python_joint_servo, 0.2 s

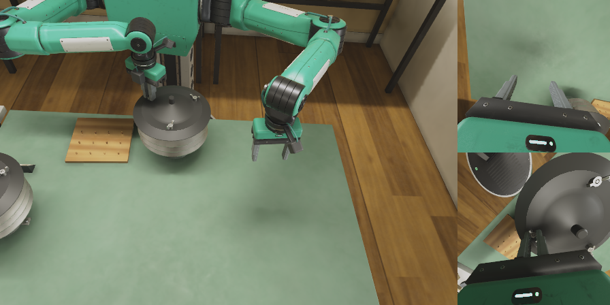R joints 98 11 -82 106 -80 96 -59, 446 62 202, 0 0 -100, 41 91 0, 12. L joints 110 54 -99 78 -81 99 -144, 654 437 243, 0 1 -100, 22 -98 -1, 70. Torso joints 552. Camera 1215 336 945, -62 -1 -79, -11 99 8
right.servo_j([1.702, 0.192, -1.439, 1.855, -1.403, 1.681, -1.037])
right.gripper.move(0.012)
left.servo_j([1.917, 0.946, -1.736, 1.363, -1.408, 1.726, -2.512])
left.gripper.move(0.070)
torso.move(0.552)

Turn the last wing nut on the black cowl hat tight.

right.servo_j([1.722, 0.193, -1.463, 1.853, -1.389, 1.651, -0.526])
right.gripper.move(0.000)
left.servo_j([1.916, 0.946, -1.736, 1.361, -1.408, 1.725, -2.514])
